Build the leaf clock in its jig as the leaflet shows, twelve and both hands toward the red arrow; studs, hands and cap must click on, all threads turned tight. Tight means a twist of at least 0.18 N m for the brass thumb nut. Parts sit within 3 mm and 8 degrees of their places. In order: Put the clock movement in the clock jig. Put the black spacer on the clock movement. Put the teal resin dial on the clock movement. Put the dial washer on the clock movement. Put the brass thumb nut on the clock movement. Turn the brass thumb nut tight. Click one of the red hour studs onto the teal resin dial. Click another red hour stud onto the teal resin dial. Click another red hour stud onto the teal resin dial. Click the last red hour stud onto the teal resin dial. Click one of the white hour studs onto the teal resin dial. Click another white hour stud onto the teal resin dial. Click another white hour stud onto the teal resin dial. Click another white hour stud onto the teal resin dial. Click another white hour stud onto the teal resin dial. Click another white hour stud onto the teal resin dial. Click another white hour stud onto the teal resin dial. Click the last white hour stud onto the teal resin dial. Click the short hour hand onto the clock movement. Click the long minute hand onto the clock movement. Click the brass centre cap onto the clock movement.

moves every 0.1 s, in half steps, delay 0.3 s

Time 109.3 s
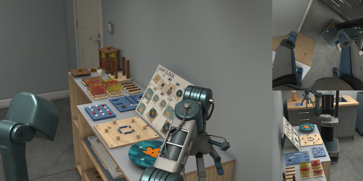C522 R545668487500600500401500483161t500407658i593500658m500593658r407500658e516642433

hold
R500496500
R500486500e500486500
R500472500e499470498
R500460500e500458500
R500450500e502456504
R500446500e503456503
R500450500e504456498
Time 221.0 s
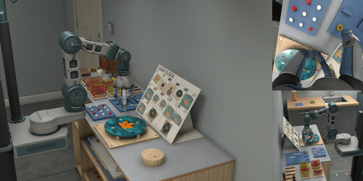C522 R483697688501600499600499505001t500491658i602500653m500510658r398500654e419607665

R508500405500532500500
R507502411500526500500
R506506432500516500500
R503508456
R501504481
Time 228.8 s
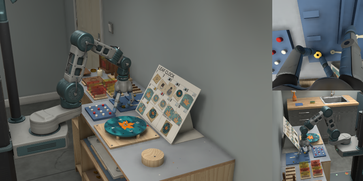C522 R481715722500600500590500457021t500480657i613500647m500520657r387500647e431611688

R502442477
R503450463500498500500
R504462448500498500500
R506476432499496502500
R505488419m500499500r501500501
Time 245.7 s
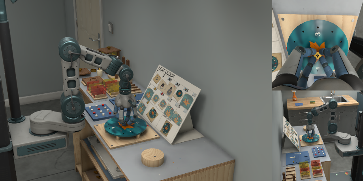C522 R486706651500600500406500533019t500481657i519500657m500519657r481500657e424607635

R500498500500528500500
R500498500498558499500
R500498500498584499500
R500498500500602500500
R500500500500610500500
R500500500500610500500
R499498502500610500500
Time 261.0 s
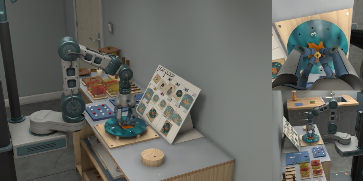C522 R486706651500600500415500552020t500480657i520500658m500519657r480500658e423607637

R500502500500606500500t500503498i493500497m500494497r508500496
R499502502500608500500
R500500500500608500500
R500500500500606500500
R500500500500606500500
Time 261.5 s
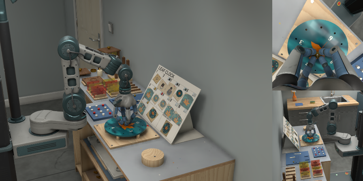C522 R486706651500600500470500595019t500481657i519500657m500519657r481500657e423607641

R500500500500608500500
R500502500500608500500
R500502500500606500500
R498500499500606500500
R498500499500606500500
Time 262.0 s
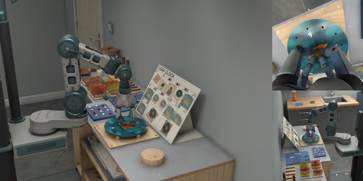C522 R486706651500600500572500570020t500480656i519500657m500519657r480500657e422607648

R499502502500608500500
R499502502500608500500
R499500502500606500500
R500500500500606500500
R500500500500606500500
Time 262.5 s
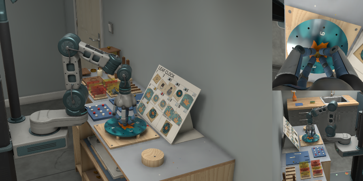C522 R486706651500600500597500477020t500480656i519500657m500519657r480500657e422607655

R499500502500606500500
R497502501500608500500
R499502502500608500500
R499500502500606500500
R499500502500606500500
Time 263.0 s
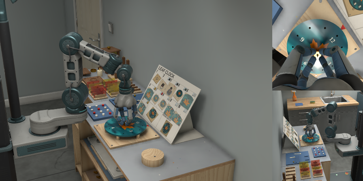C522 R486706651500600500534500406020t500481656i519500657m500520657r480500657e423607661

R499502502500606500500t500503500m499492497
R499502502500598500500
R499500502500582500500
R499502502500556500500
R499502502500526500500
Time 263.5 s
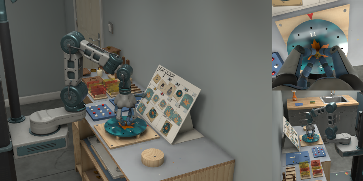C522 R486706651500600500440500420020t500481656i520500657m500519657r480500657e423607665

hold
hold
R499500502t500503499i493500497m500495498r506500498
R499498502500494500500t500501499i498500499m500498499r502500499
R499498502500470500500t500499500i501500500m500501500r499500500
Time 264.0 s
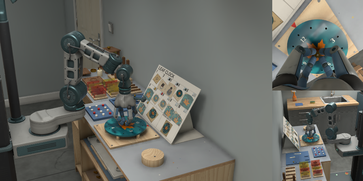C522 R486706651500600500411500454020t500480657i520500657m500519657r481500657e424607667

R500500500500442500500t500497500i504500500m500504500r496500500
R502502501500418500500t500494500i505500500m500506500r493500500
R502502501500402500500t500494500i506500500m500507500
R500500500500394500500i504500500r495500500
R499498497500392500500r497500501
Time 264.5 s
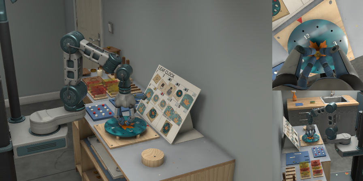C522 R486706651500600500429500430023t500479657i522500657m500521657r480500657e423607666

R501500498500394500500
R500500500500394500500
R500500500500392500500
R500500500500392500500
R500500500500394500500
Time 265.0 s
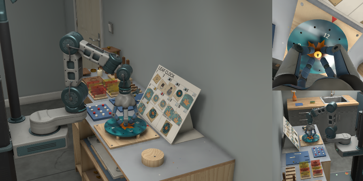C522 R486706651500600500518500402034t500474657i526500657m500527657r473500658e423607663

R500500500500394500500
R500500500500394500500
R501500498499394502500
R500500500499392502500
R500500500500392500500
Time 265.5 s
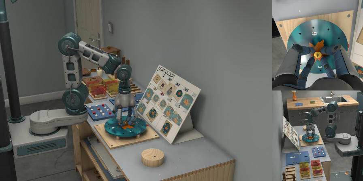C522 R486706651501600500593499462034t500473657i526500657m500527657r473500658e421607658

R500500500500394500500
R500500500500394500500
R500500500500394500500
R500500500500394500500
R500500500500394500500
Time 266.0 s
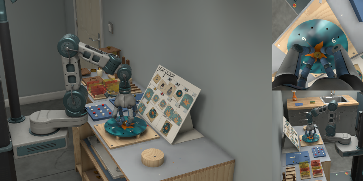C522 R486706651500600500582500557034t500473657i527500657m500527657r473500658e421607651

R500500500499394502500
R501500498499392502500
R500500500500392500500
R500500500502394501500
R500500500500396500500t500504500i495500500m500496500r506500500
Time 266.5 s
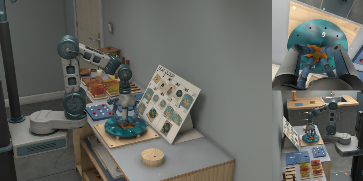C522 R486706651500600499496501600034t500473657i527500657m500527657r473500658e422607644

R500500500500410500500
R500500500500430500500t500504500i495500500
R500500500500460500500t500505500i495500500m500496500r506500500
Ri495500500m500496500r506500500
Rt500505500i495500500m500496500r506500500
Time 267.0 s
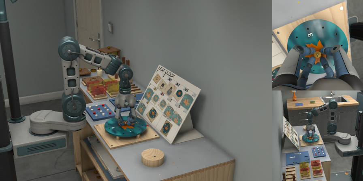C522 R486706651500600500419500558028t500477657i523500658m500524657r478500658e423607638

Rt500499500i500500499m500496500r500500499
R498500499502504501500t500499500i500500499m500496500r500500499
R498502499500528500500m500496500
R500502500500556500500t500507498i491500497m500495498r510500496
R500500500500582500500t500508497i490500496m500495497r512500495
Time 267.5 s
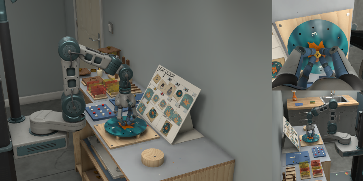C522 R486706651500600500413500548021t500480658i520500658m500519657r480500659e423607637

R501500498500598500500r511500496
R500502500500606500500i492500497m500495497
R500502500500608500500t500505498
R500502500500608500500
R500502500499608502500r509499496
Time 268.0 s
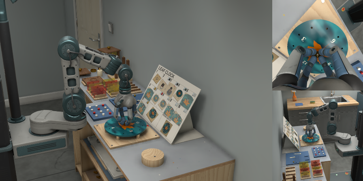C522 R486706651500600500461500592017t500482657i518500657m500517657r482500658e423607640

R498502499499606502500
R497504501500606500500
R497504501500608500500
R499506502499608502500t500503499i494500497m500496498r508500496
R499506502499606502500t500503499i494500497m500496498r508500496
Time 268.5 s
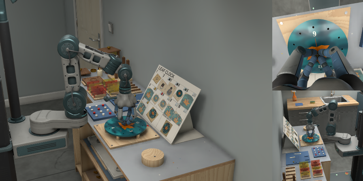C522 R486705651500600500556500583012t500484656i516500656m500515655r485500657e422607646

R499506502500606500500i493500497m500495498r508500497
R499506502500608500500t500503498i492500496m500494497r510500495
R500506500500608500500t500504498i491500496m500493497r511500495
R499506502502606501500t500504498i490500495m500491496r512500494
R499506502502606501500t500505498i489500494m500490495r513500493
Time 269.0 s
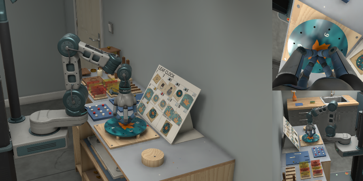C522 R486705651500600500600500497008t500487655i513500655m500513655r487500656e421607653

R499506502500606500500t500505497i488500493m500489494r514500492
R499506502500608500500t500506496i486500492m500488493r515500491
R499506502500608500500t500507496i485500492m500487493r516500491
R499506502500606500500m500487492
R499506502500606500500
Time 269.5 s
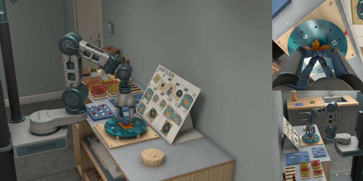C522 R486705651500600500552500414007t500487655i513500655m500513655r487500656e422607660

R500506500500608500500
R500506500500608500500
R499506502500604500500
R499506502500590500500
R499506502500572500500
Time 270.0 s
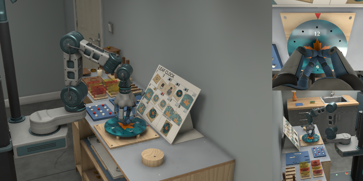C522 R486705651500600500456500410007t500487655i513500655m500513655r487500656e423607665

R499506502500540500500
R499506502500514500500
hold
hold
R499504502
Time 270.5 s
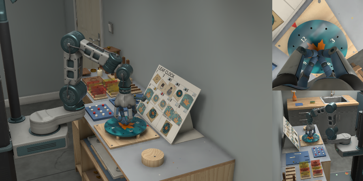C522 R486705651500600500411500454007t500487655i513500655m500513655r487500656e423607667

R499500502502494501500t500502499i492500495m500493496r509500495
R499500502502470501500t500493501i504500499m500504500r496500499
R498500499500442500500t500487503i512500502m500512503r487500502
R500500500500416500500t500486503i514500502m500514503r485500502
R502502501500402500500t500492502r488500503
R500502500500394500500i505500501m500505501r495500501
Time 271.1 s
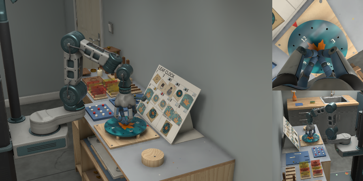C522 R486705651500600500415500447008t500487655i513500655m500513654r488500655e423607667

R500500500500392500500
R500500500500394500500
R501500498500394500500
R501500498500392500500
R500500500500392500500e497500473
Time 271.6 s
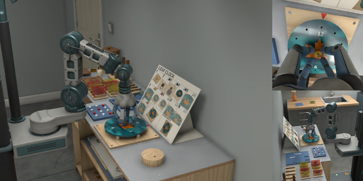C522 R486705651500600500488500401034t500474658i526500657m500526657r474500657e423607664

R500502500500394500500
R500502500500394500500
R500500500500394500500
R500500500499394502500
R500500500499392502500
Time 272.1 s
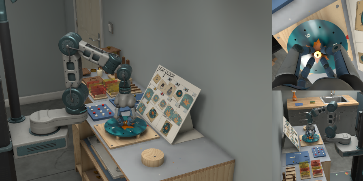C522 R486706651500600500577500436034t500474658i526500657m500526657r474500657e422607658

R500500500500392500500
R500500500502394501500
R500502500500394500500
R500502500500394500500
R500500500500394500500
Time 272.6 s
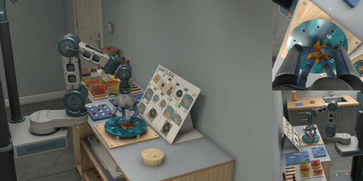C522 R486706651500600500595500531034t500474658i526500657m500526657r474500657e421607652

R500500500500392500500
R500500500500392500500
R500500500500394500500
R500500500500394500500
R500500500500394500500
